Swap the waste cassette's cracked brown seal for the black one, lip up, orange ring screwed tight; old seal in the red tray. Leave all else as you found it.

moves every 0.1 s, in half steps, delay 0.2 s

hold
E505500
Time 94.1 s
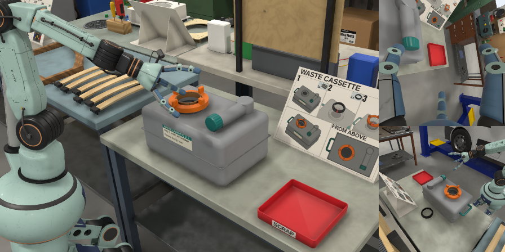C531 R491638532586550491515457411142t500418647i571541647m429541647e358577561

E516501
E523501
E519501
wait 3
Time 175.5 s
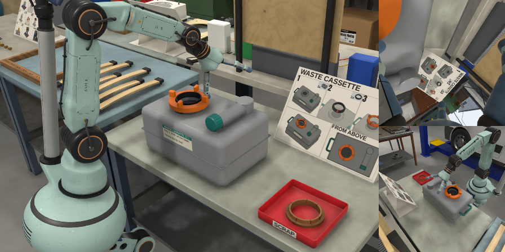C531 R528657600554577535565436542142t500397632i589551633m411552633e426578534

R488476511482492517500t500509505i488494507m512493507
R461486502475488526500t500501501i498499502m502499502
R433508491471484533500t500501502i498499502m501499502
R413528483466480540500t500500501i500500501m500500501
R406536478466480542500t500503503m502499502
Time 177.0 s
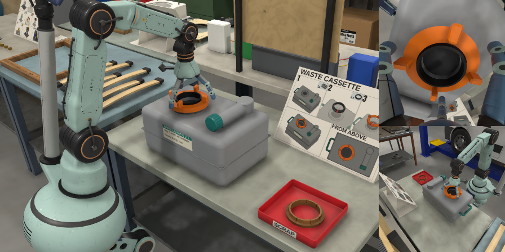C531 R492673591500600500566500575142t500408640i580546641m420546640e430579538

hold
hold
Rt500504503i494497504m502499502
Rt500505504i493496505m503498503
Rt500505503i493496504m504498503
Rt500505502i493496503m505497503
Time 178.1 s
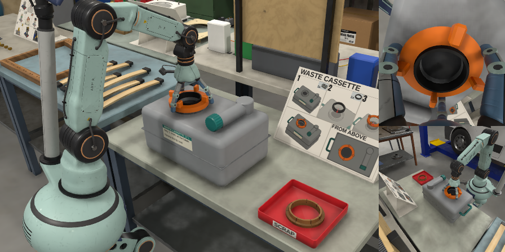C531 R492676591500600500566500575142t500416646i570541646m427542646e431580539

Rt500509503i484491505m513493505
Rt500522506i467481506m529483507
Rt500534506i452472503m546473505
hold
R500504500500512500500t500533505i453473502m544475504
R500510500500528500500i454473502
R500514500500536500500
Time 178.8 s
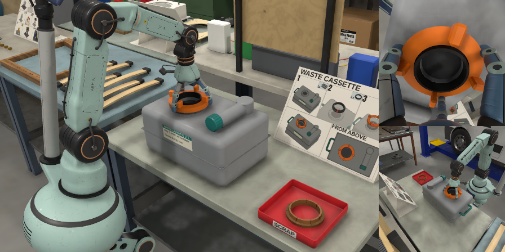C531 R492676591500600500567500574142t500420647i568539647m431540647e431580539

R500518500500540500500
R500520500499552502500
R500518500499566502500
R500518500499568502500
R500518500499560502500
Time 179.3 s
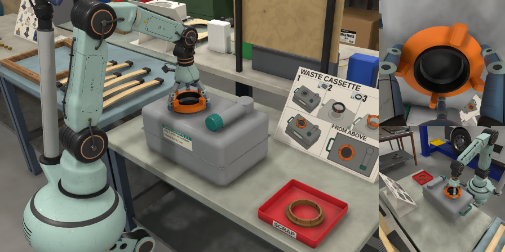C531 R492676591500600500591500542142t500420646i568539646m431540647e431580539

R500518500499550502500
R500518500499542502500
R500518500499536502500
R500518500499534502500
R502518501499536502500
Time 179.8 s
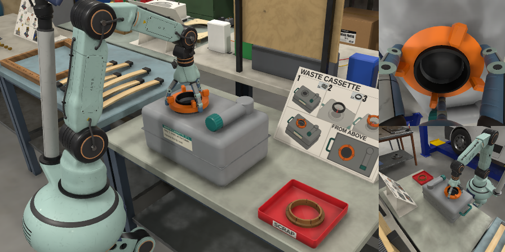C531 R492676591501600500600499495142t500420646i569539646m432540647e431579539

R501518503499538504500
R501518503501538503500
R501518503501538503500
R501518503499532504500
R501518503499524502500
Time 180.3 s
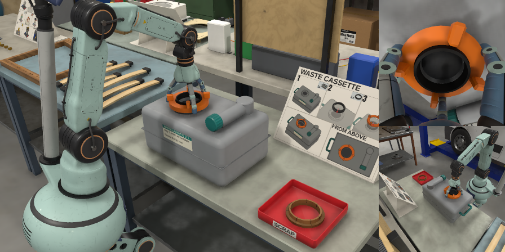C531 R492676591501600501594499465142t500419646i570537646m433541647e431579539

R501518503501520503500
R501518503501518503500
R501518503501520503500
R503502503500498500500
hold
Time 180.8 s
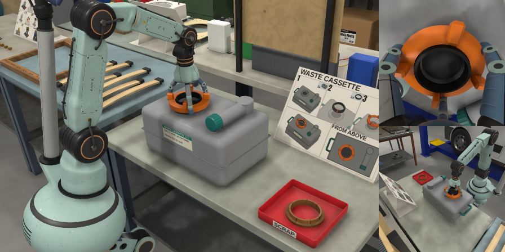C531 R491676591501600500588499453142t500420646i572536646m435543647e431579539

Ri452475503m543474504
Ri455473503m545476504
hold
R502500501500500500500
Ri455473503m545476504
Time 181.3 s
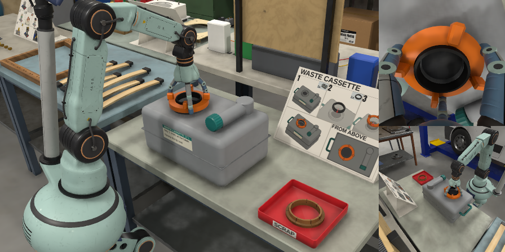C531 R492676591502600500590499456142t500419646i570537646m433542647e431579539

hold
Ri456471503m546478504
R500500500500500500500
hold
hold
Rt499533505i455471502m546478503
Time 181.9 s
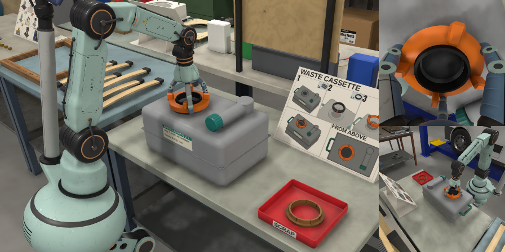C531 R492676591502600500589498455142t500419646i571536646m434543647e431579539

Rt499527506i464476505m537483505
Rt500510503i487491504m514493504
Rt500499500i501501500m499500500
Rt500497499i502502500m497501499
Rt500496499i503502500m496502499
Rt500487492i510508493m487506492
Rt500487492i509508493m485505491
Rt500493495i506506494m491502494
Ri501503498m497500498
Rt500502501
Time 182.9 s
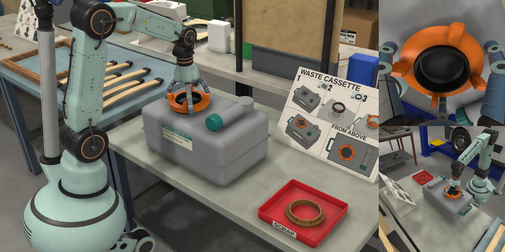C531 R492676591502600500590498456142t500405639i581545640m419548640e431579539

hold
hold
R500498500m500499500
R500486500499502502500
R502472501501504503500
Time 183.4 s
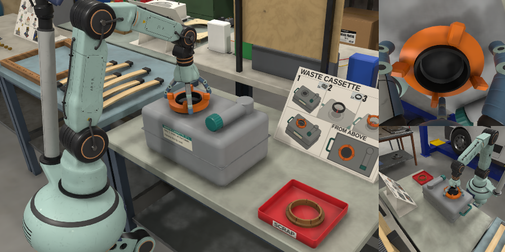C531 R492676591502600500590498456142t500406639i581547639m419547639e431579539

R500450500
R498430499
R488416490509500492500
R475416479520500483500
R458426466527502473500
